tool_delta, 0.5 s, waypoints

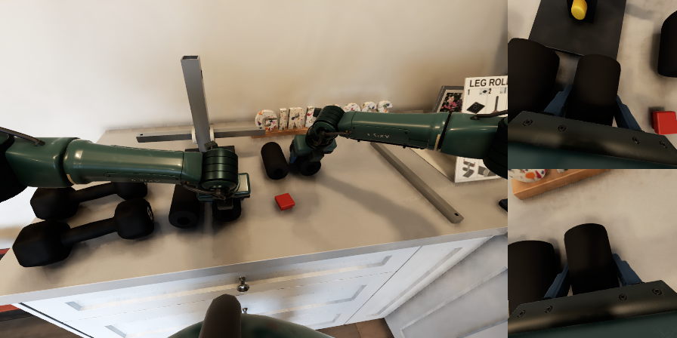R 163 410 543, -6 87 49, 99 0 14, 69. L -72 407 368, -7 87 49, 99 0 13, 69. Base. Head -7 40. Camera 442, 0 64 77, 100 0 0

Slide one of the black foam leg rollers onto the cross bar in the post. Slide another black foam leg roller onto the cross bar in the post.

R530495463507508472490 L578440450486513551490 B500500500
